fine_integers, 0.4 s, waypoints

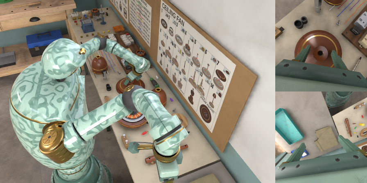R 399 -415 435, 0 0 -100, 0 100 0, 110. L 383 447 58, -35 35 -87, 71 70 0, 70. Base. Camera 287 -738 1103, 9 71 -70, 99 -13 -1
39943,-41520,43472,-5,-31408,-54,11000,38302,44730,5826,-10203,-24395,-2685,7039,0,0,0

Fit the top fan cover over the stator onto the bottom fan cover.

39946,-41531,43463,-6,-31407,-48,11000,38295,44762,5717,-10202,-24407,-2689,3039,0,7,1
